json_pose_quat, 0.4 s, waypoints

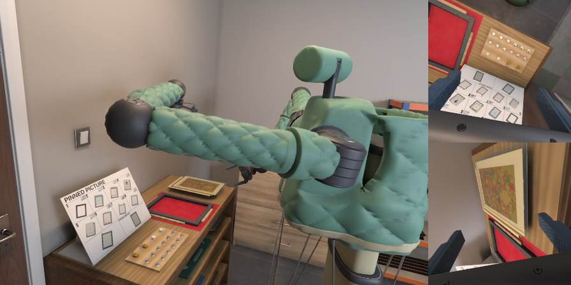R 400 -667 153, 87 -12 -48, -49 -1 -87, 110. L 633 -97 511, 0 0 -100, 0 100 0, 110. Base. Camera 317 983 794, 13 -96 -25, -99 -15 6
{"right": {"position": [0.400, -0.667, 0.153], "rotation": [0.318, -0.591, 0.626, -0.397], "gripper": 0.110}, "left": {"position": [0.633, -0.097, 0.511], "rotation": [0.001, 0.000, -1.000, -0.001], "gripper": 0.110}, "base": [0.000, 0.000, 0.000]}

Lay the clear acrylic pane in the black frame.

{"right": {"position": [0.381, -0.675, 0.149], "rotation": [0.326, -0.546, 0.663, -0.396]}, "left": {"position": [0.634, -0.097, 0.511]}}
